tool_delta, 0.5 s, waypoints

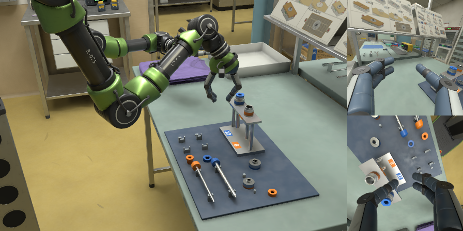R 143 531 1040, -2 100 0, -99 -2 13, 29, tips 0 -23 145, 12 23 146, -12 23 146. L 132 492 1383, 97 0 -24, -24 0 -97, 45, tips 0 32 145, 12 -31 146, -12 -31 146. Base. Camera 735, -1 50 87, 100 2 0

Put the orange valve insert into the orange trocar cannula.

R607591615503500500504t500497501i500501501m500501501 L500500500500500500501t500499500i500500500m500500500 B500500500
